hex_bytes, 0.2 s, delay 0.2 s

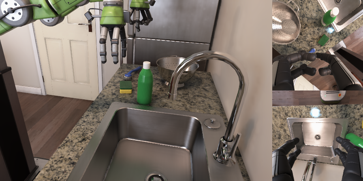R -62 202 634, 4 99 -15, 15 15 98, 101, tips 18 -58 147, 18 59 147, -18 59 147, -18 -59 147. L 20 184 1030, -2 100 -9, -75 -8 -65, 0, tips 0 0 147, 18 -11 108, -18 -11 108, -18 11 108. Camera 671, 2 46 89, 100 -4 0

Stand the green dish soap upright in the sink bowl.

8579478678AA7107DA5BD8008008008008317FF8008317FF8007CF7FF8877CC84D7CE891C43FFF800800800800800800800800800800800800
